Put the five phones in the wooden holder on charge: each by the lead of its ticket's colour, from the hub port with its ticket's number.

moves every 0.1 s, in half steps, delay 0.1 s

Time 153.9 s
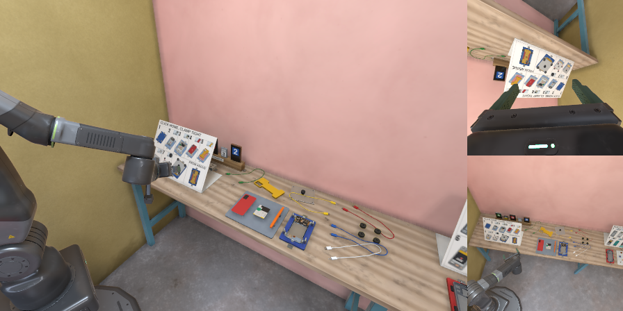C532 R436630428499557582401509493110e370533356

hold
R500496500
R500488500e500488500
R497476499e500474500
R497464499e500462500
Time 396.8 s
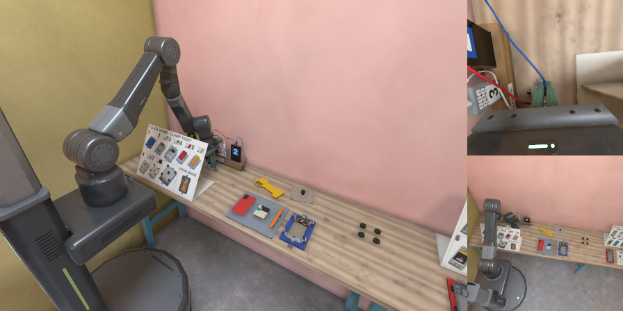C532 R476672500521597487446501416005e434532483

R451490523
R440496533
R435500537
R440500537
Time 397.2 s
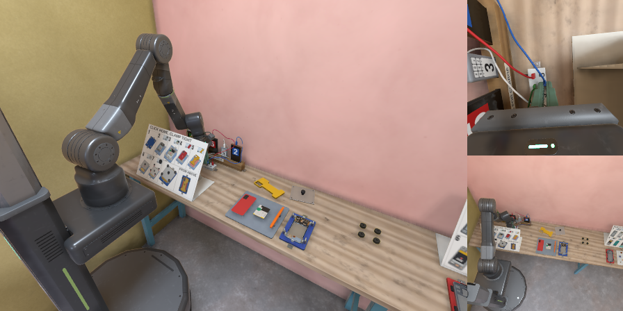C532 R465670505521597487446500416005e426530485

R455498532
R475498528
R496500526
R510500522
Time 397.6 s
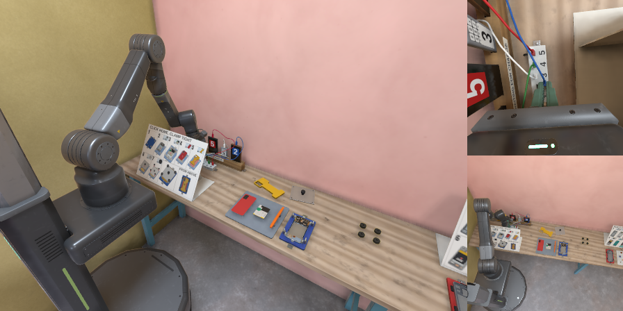C532 R457670513521597487446500416005e419531489

R512498517
R509498511
R504498505
hold
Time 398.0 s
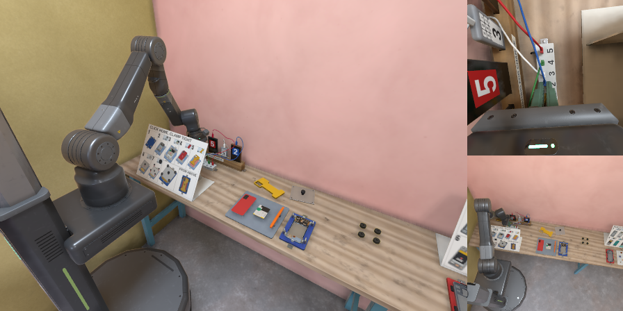C532 R459670516521597487446500416005e419533490

hold
R498498494
R493496488
R489496481
R488496472501500502500
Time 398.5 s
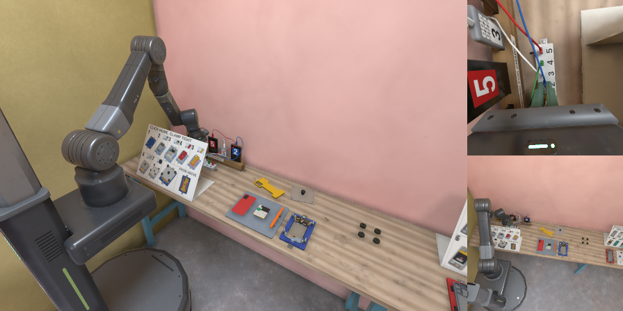C532 R459670515521597487446500416005e419532489

R491494465502500510500
R497492458505500515500
R507492456507500521500
R518492457508500525500
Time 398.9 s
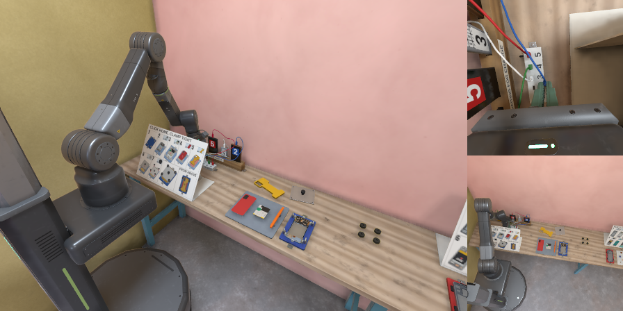C532 R457669507513599490447498415005e423527484

R526492460510500528500
R532492464510500528500
R538496466513500529500
R541498469515500530500
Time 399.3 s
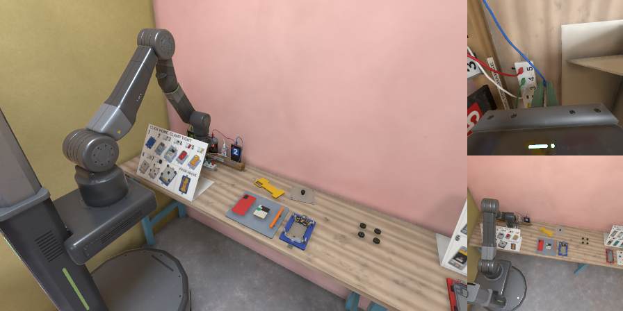C532 R463668500495600497447494415005e432526478

R545498474517500530500
R545500478520500531500
R542504482520500531500
R541508484521500528500
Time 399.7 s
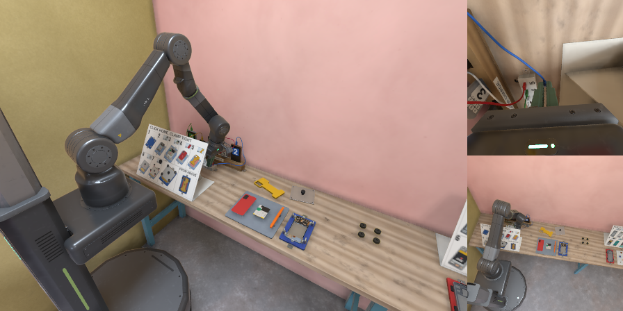C532 R474668493469594511448493415005e453531467

R538510488521498528500
R536512487522498530500
R531516486523500527500
R525520487522500525500
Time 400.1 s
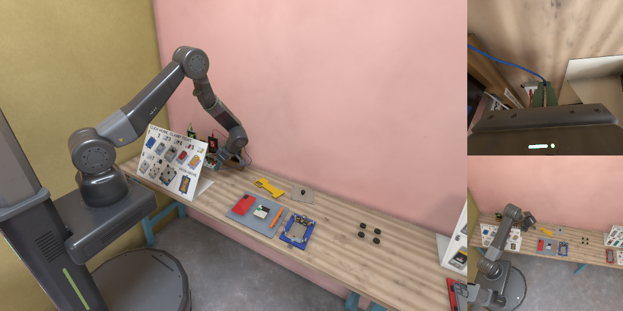C532 R482671491449582525450496413005e468543459

R517520488518500521500
R511520491513500516500
R507518495508500509500
R501514497
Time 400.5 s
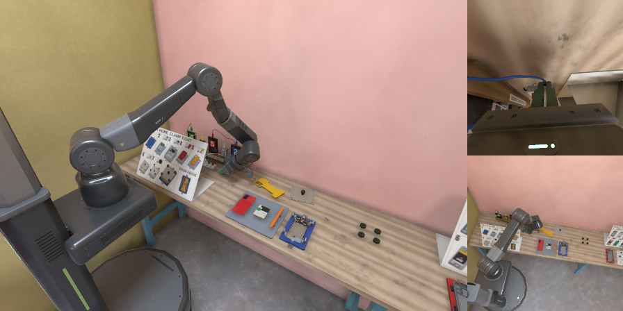C532 R486675489439571534451500413005e476552456

R497508499
R497506499
hold
hold
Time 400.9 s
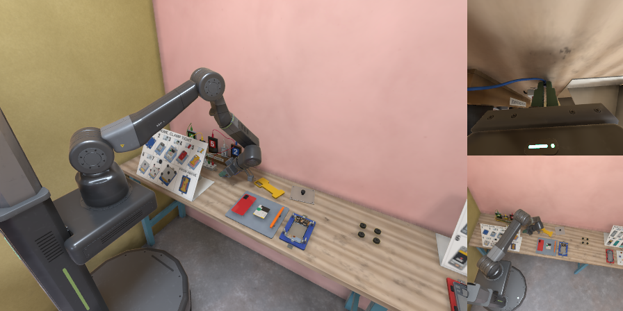C532 R486677488437570535451500413005e477555456

R500500500500500500510
R498500501500500500505
hold
hold
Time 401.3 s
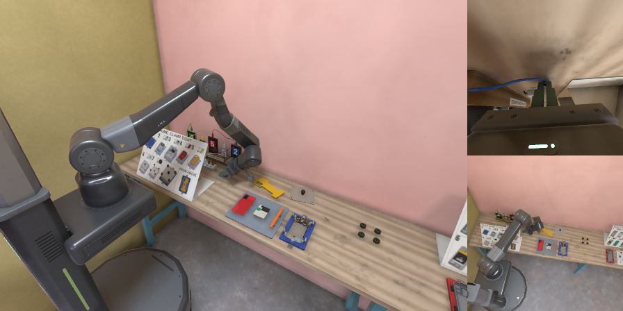C532 R486677488437569535451500413005e477555456

hold
hold
hold
R499498498502500504500
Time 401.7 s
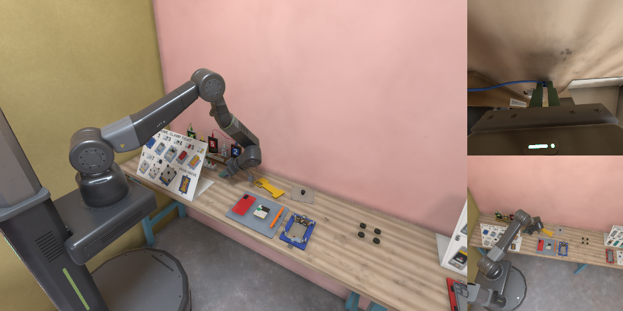C532 R486677489437569535451500413009e477555456

R499498498506500508500
R499498498510500518500
R499498498515500524500
R500498500516500528500
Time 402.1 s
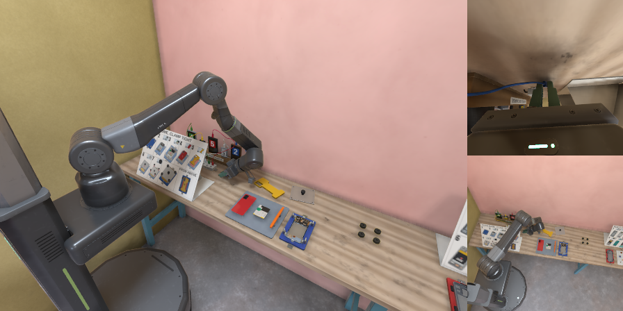C532 R487677488431561539451500413009e481562454

R500498500516500526500
R499498498511500519500
R499498498507500512500
hold
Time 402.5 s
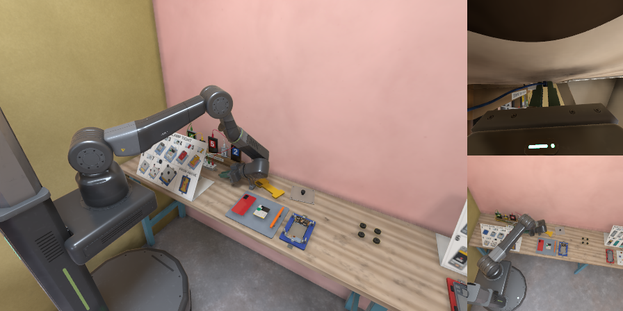C532 R487677488422545543451500413009e485570452

R497500499501500502500
hold
hold
hold
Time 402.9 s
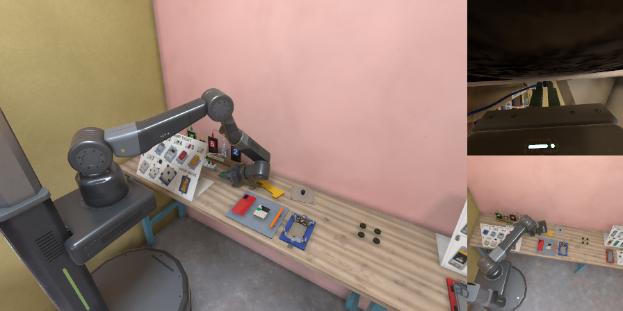C532 R487677488421542544451500413009e485572451

R497498499500494500500
R497500499500488500500
R496502502500488500500
R496502502500492500500
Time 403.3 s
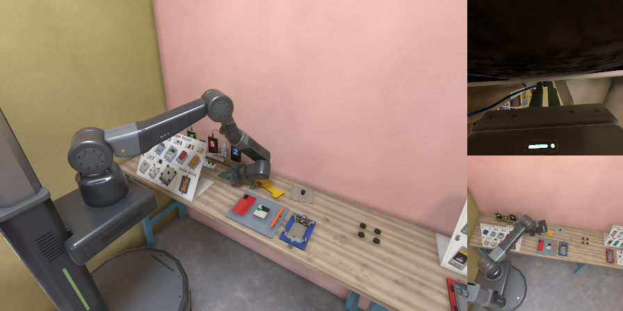C532 R487677488419542541455500411009e485573453

R496502500500494500500
hold
hold
R496502502499500498491
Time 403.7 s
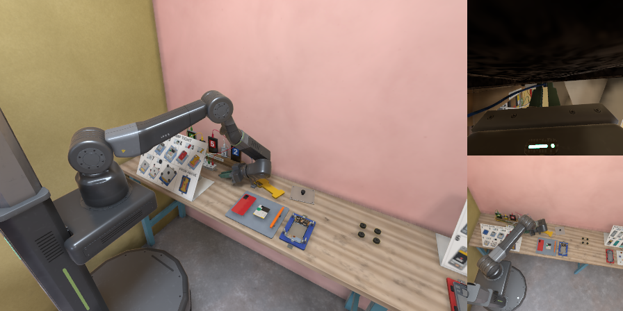C532 R487677488417542537459500409010e485574454

hold
hold
R496502500500502500500
hold
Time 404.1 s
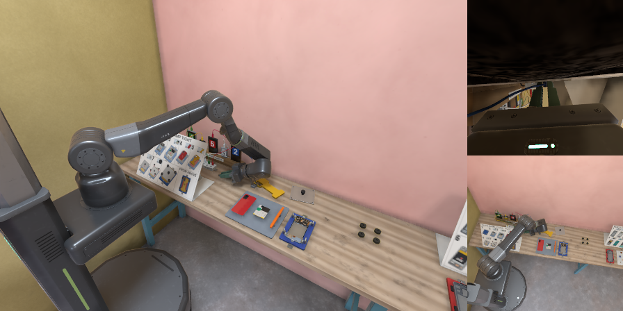C532 R487677488417542537460500409009e485574454

R496502500
hold
hold
R496498500496500495500
R496492500492500491500
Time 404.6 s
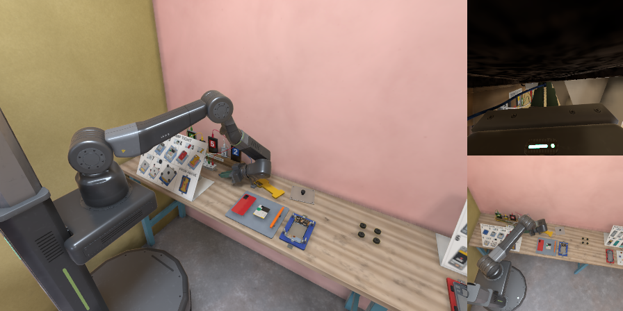C532 R487677488417542537459500409005e485574454

R493482499488500483500
R495472498484500479500
R492470501480502474500
R489472505479502472500
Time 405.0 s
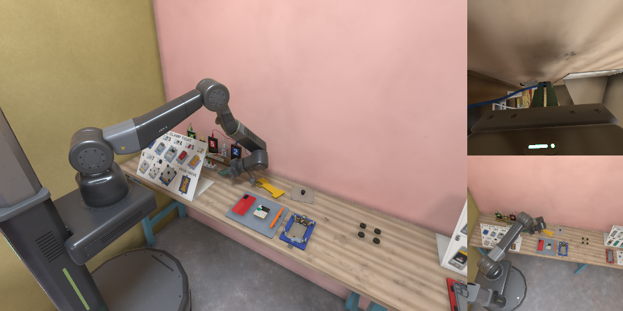C532 R486673488424557533458496409005e481564455

R483476507478500470500
R480480509478500470500
R475482513480502469500
R471484515480502469500
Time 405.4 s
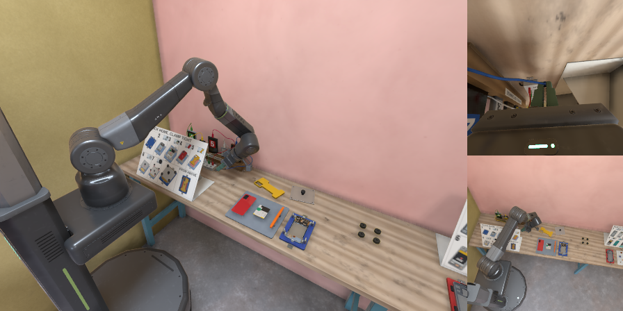C532 R483669490440576522456491411005e471547460

R470486515480500469500
R468486516479500468500
R465484515479500468500
R462484514482500469500
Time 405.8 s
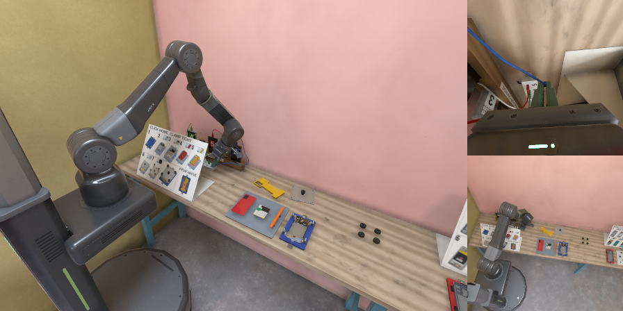C532 R476666493460591510453488413005e457534466

R463486516484500468500
R462486519484500468500
R462488523484500468500
R464490527486498467500
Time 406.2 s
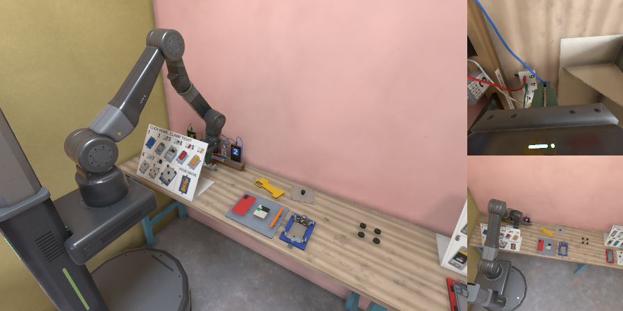C532 R468663497483599497450489414005e441525472

R465492530488498466500
R465496530488500466500
R468506531488500466500
R472514532488500468500
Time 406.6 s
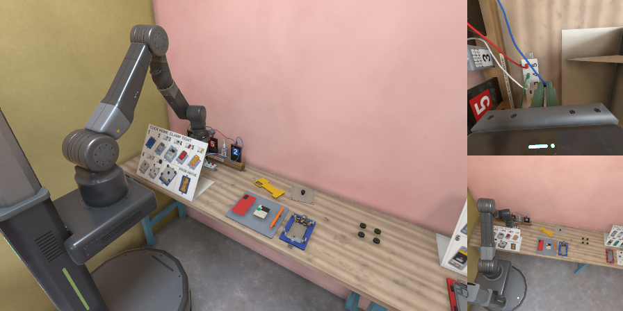C532 R460662504509599487449493415005e425523479

R479522533489502470500
R485524531492502471500
R492522527494500476500
R499516522497500482500
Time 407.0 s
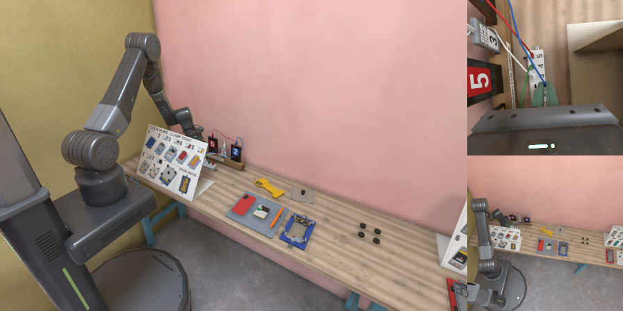C532 R456667511530593479447498415005e415530489

R507510521
R511504519
R510500513
R507500510500500500500
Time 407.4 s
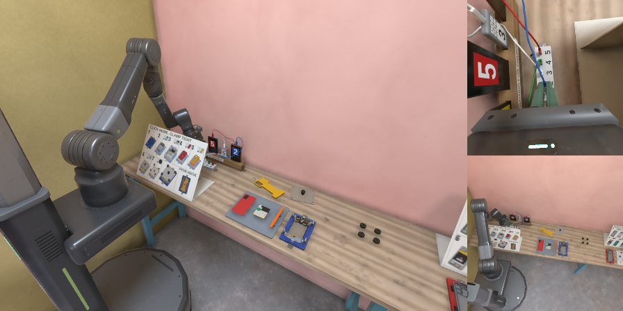C532 R458669517535591478447500415005e413535493

hold
hold
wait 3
R501500497
R501504497
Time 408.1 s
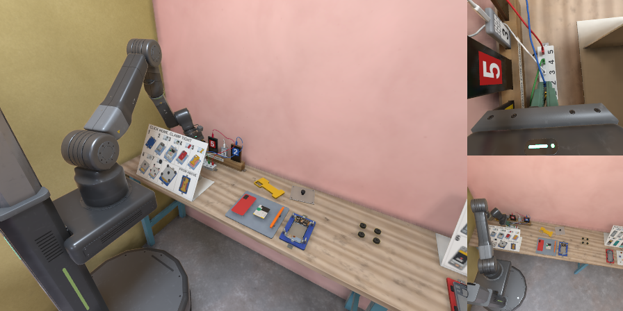C532 R458669517535591478447500415005e414535493

R501508497
R500510500
R499512498
R500514500
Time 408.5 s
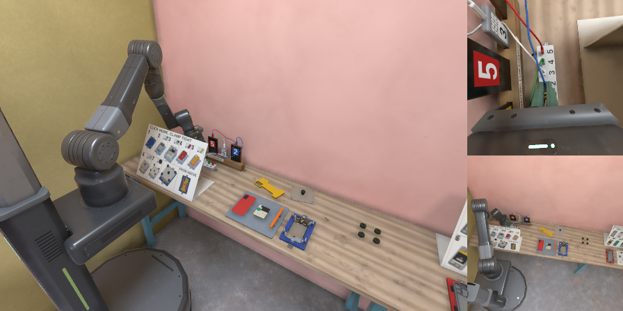C532 R458671517535591477447500415005e414537494

R500518500503500501500
R500512500
hold
hold
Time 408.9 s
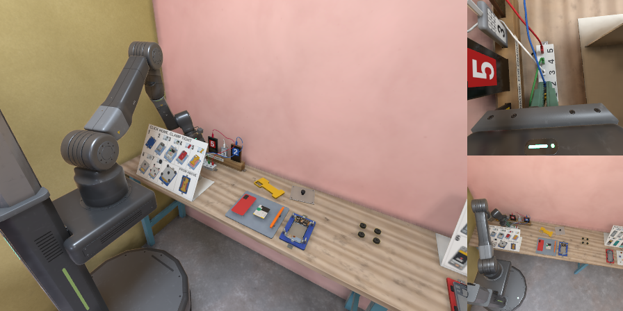C532 R458672517536591477447500415005e414538495

R500510500
R500512500502500504500
R502516499
R501520497503500503500
R501522497
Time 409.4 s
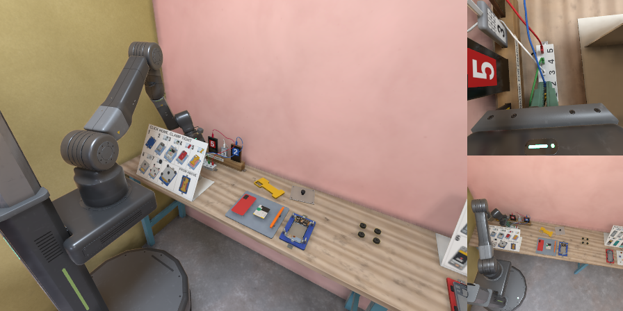C532 R458672517536591477446500416005e414538495

R501524497504500505500
hold
hold
R501516497502500504500
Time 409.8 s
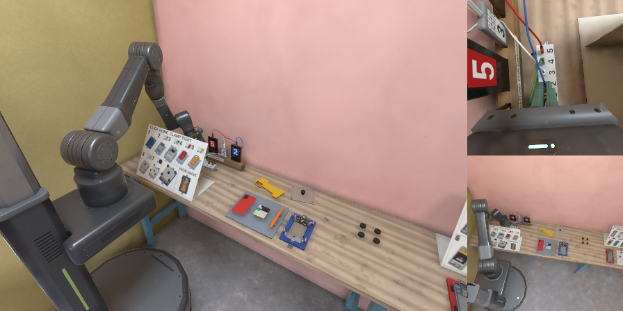C532 R458672517536591477446500416005e414538495

R501508497
R501502497501500502500
R501494497
hold
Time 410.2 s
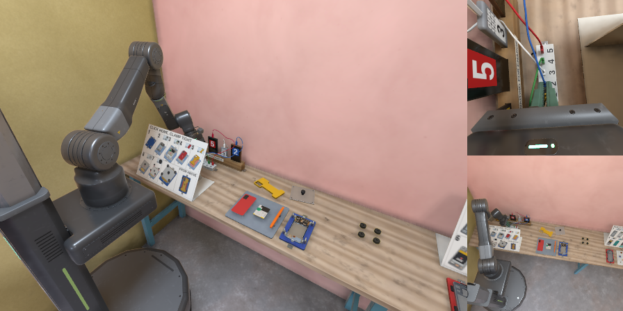C532 R458672517535591477446499416005e414538495

R499494498501500497500
hold
hold
R499500498
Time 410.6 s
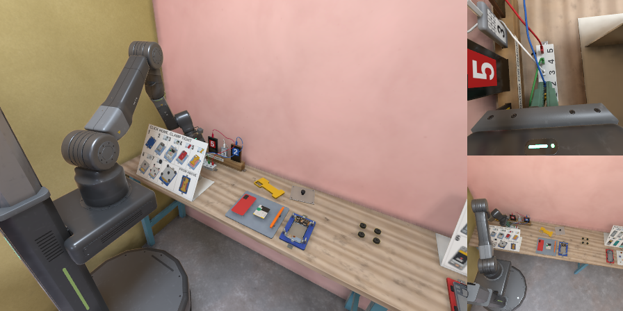C532 R458672517536591478446500416005e414538495

R499504498
R499506498
R501506497501500502510
R501502497
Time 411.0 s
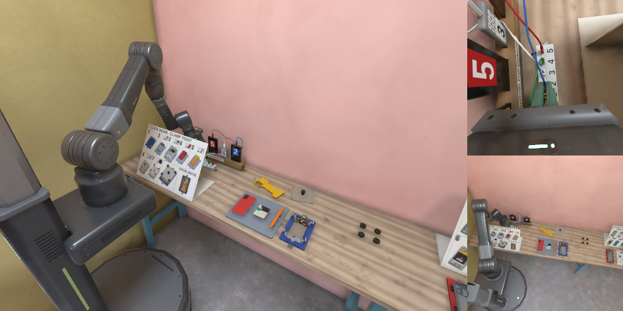C532 R458672517536591478446500416005e414538495

R501500497
R501498497500500500500
R499496498
R497488499
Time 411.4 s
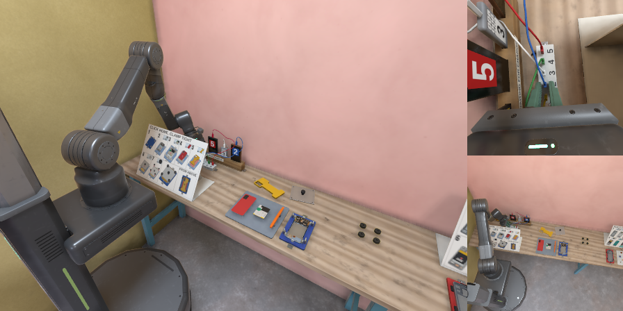C532 R458672517536591478446500416015e414538495

R498478496
R497462493
R493448488
R488436481
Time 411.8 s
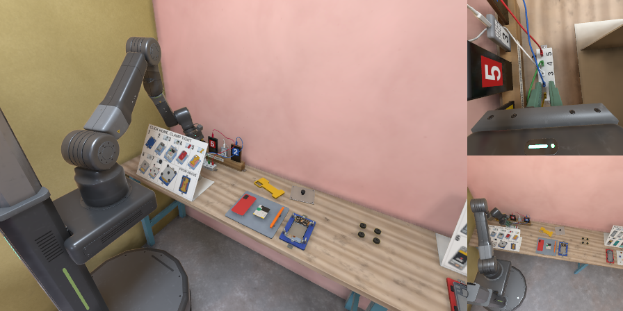C532 R458666516536591478446500416015e413534492

R486432478
R489444481
R492462486
R496482491
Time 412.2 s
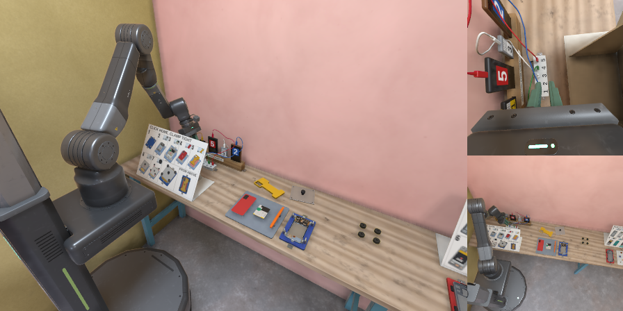C532 R455653512536591478447500415015e410523484

hold
hold
hold
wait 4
R501486497496498500529
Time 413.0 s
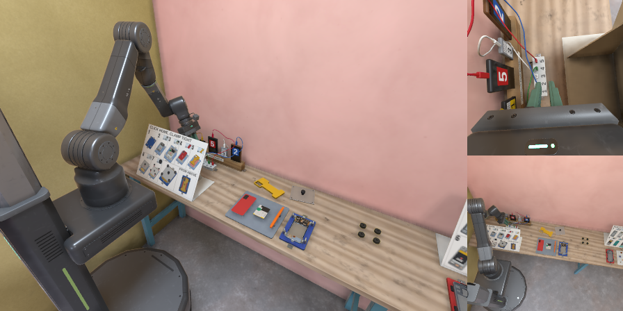C532 R455652511536591478446500416015e409521483

R501468497489498500500
R498444496483498501500
R493426490474496500500
R485416480468494501500
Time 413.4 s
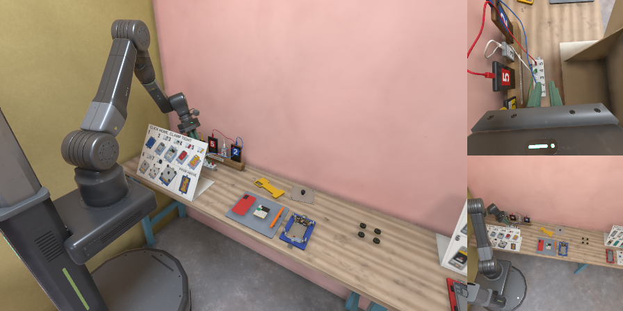C532 R455645511536589471448493415015e408519481

R478416470467496504500
R469420459465496504500
R463428451465496504500
R460436448467496504500
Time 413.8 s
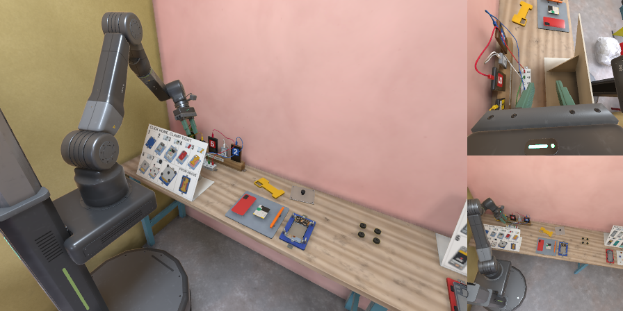C532 R450627505535580452451471417044e403514476

R463444449468498503500
R472460460477498503500
R483476475486498502500
R492488486492500501500
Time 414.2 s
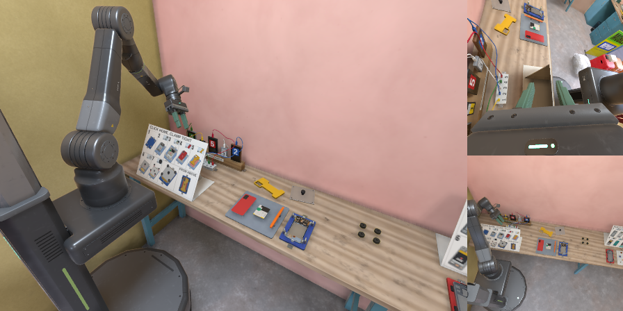C532 R443615495535569436454453424044e399510472

hold
hold
R498504494
R496512491
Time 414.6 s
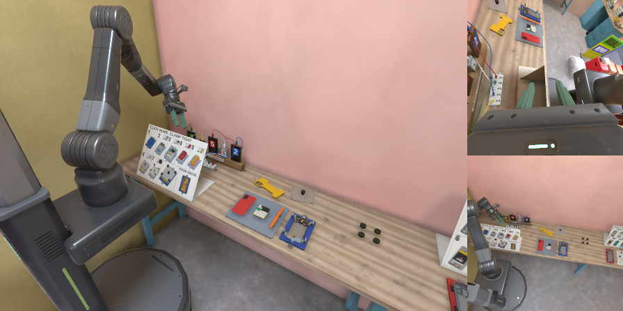C532 R441614494535567434455450426044e398510472

R492522486
R490530482
R489534481
R489534479
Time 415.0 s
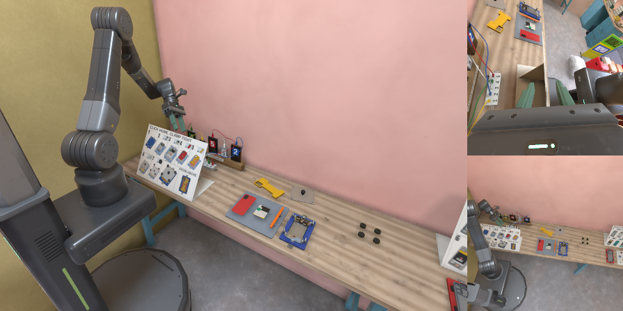C532 R440619491535566434455450426044e398511474

R491526484
R493516490
R498506494
hold
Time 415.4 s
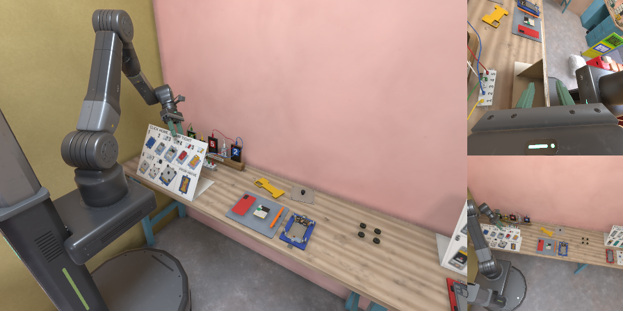C532 R438625488535566434455450426044e397513476

hold
R499498498499500498460
R499498498499500498460
R499500498502500499460
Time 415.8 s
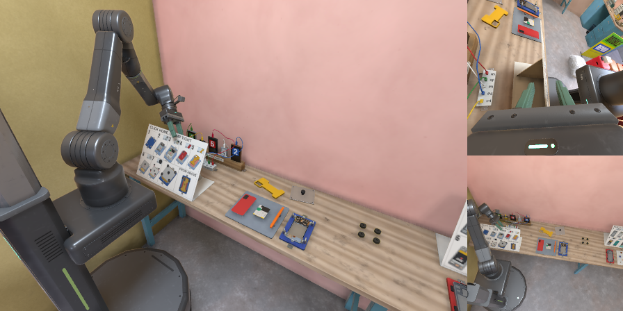C532 R438625488535566434454450426044e397513476

R501498497502500499463
R500498496500500500500
hold
hold
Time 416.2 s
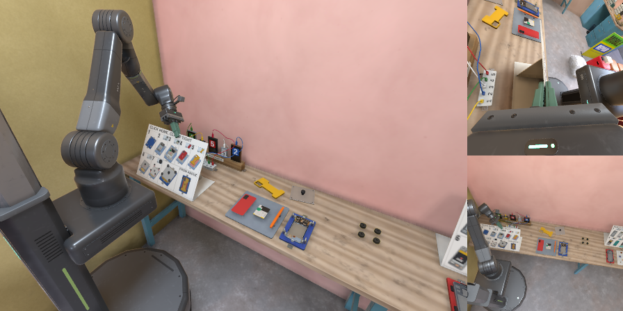C532 R438625488535566434454450426002e397513476

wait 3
R503500501
R505500507
R510498513
R512498519
